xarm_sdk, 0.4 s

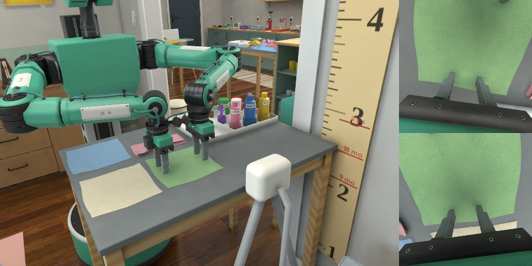R 630 3 20, -1 0 -100, 100 -5 0, 42. L 641 145 21, 0 -1 -100, -100 4 0, 43. Base. Camera 1374 -317 489, -77 49 -41, 55 83 -5
right.set_servo_cartesian([630.5, 2.7, 19.5, -179.7, 0.1, 87.2])
right.set_gripper_position(327)
left.set_servo_cartesian([640.5, 145.4, 21.3, -179.9, -0.4, -92.1])
left.set_gripper_position(330)
base.move(0.0, 0.0, 0.0)

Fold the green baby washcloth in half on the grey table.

right.set_servo_cartesian([630.1, 2.6, 10.2, -179.7, 0.1, 87.2])
left.set_servo_cartesian([640.0, 145.1, 12.0, -179.9, -0.4, -92.1])
